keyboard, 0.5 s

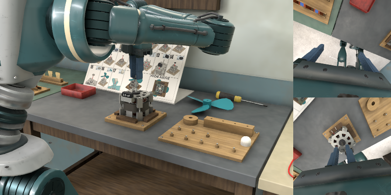R -31 277 1061, 1 100 -1, 61 -1 -79, 23. L -416 190 1143, 0 100 0, 93 0 -35, 110. Base. Camera 435, 0 32 95, 100 -1 0

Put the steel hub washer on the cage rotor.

R> f13 x4
